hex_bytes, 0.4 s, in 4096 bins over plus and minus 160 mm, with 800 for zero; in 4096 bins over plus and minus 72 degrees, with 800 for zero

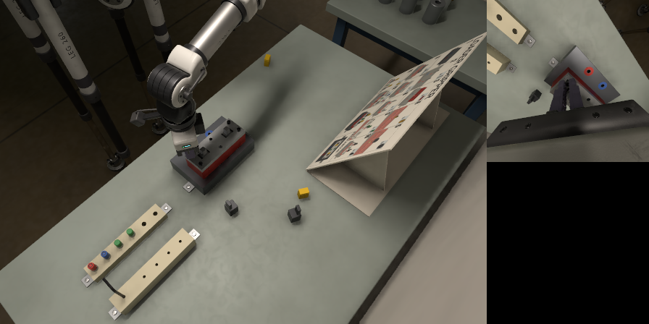R -139 712 444, 1 100 0, -26 0 97, 8. Base. Camera 823, -1 87 50, 100 2 0

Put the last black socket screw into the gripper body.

7FD80084F800800800FFF800800800
